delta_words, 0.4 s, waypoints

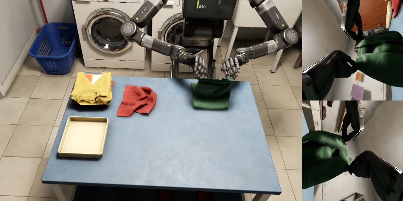R 236 863 970, -4 16 -99, 78 -61 -12, 0, tips 16 48 124, 19 60 125, 3 49 126, -12 48 121, -27 49 110. L 385 863 964, -4 15 -99, 79 61 6, 0, tips 17 -47 124, 23 -61 127, 3 -46 124, -13 -47 122, -28 -49 109. Base. Camera 1034, 1 73 69, 100 -2 0

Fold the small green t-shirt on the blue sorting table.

R left 1 up 8 near 9 tipaway 1t506542472i501476489m502485491r500500500l500500500 L left 1 up 7 near 9 tipaway 1t504459472i496532484m503509495r500500500l500500500 B500500500
